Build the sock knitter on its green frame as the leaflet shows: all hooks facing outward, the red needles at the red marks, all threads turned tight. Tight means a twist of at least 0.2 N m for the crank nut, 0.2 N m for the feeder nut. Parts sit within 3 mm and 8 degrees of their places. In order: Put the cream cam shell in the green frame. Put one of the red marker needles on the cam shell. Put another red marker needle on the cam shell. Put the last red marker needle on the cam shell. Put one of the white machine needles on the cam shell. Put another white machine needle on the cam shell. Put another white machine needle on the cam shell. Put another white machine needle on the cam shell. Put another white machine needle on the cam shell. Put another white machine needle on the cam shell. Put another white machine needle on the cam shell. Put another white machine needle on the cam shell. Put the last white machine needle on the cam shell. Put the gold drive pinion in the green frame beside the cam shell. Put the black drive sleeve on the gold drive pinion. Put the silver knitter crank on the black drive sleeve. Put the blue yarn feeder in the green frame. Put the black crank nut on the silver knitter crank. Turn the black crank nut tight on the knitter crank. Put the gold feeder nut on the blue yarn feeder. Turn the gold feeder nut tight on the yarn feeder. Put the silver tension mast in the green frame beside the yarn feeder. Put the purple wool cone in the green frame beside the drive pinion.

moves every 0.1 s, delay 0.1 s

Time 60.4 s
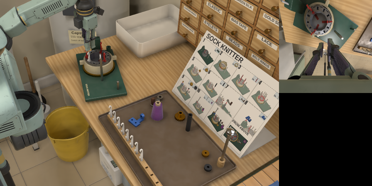C543 R450704534499600501569501427016e372674501

R517502444499503500500e501503502
R518506443499503500500
R519508443499503500500e508499504
R519509443499503500500e514500507
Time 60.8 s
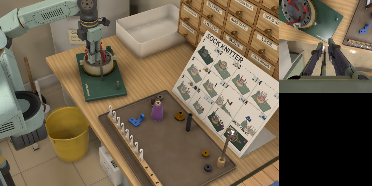C543 R458705510499600502565502424017e374673501

R522510443498504500500e520501510
R523510444498504500500e526499510
R525510444499503499500e533499511
R526509445499503499500e538494509
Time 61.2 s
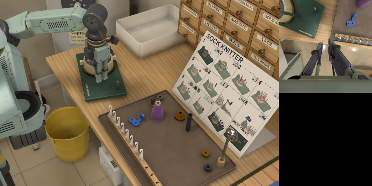C543 R466708489499600501562502421017e381673504

R528509446499504500500e542488505
R529509448499504500500e551496508
R531509447499503499500e560503508
R533510448498503499500e565506505
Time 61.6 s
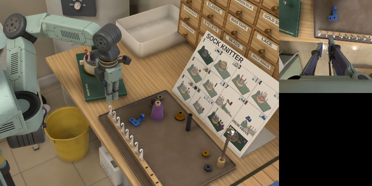C543 R479712464499600502557502418017e407670508

R533510449499503499500e566504498
R533509450499503499500e568505492
R533510451499503499500e568510489
R532512452499503499500e565512485
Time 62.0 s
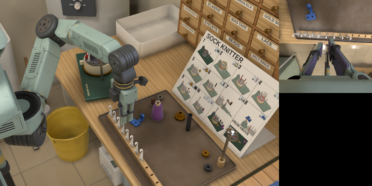C543 R493716442500600501553501415017e436672505

R526516461499503499500e548508484
R520519470e534505486
R512518483
R506513492499501499500
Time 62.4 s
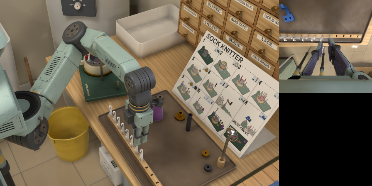C543 R503723427500600501551501414017e451674500

R502508497
hold
R500501500500500500500
hold
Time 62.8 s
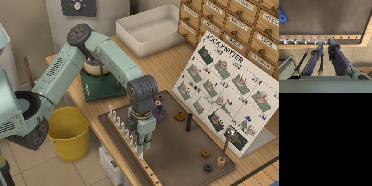C543 R504726426500600500550500413017e452675500

hold
R500504500
R500508500
R500513500
R501516500
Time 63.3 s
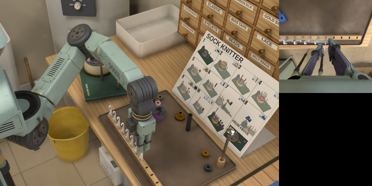C543 R504728426500600500550500413017e453676500

R501514500
R500508500
R499503500
hold
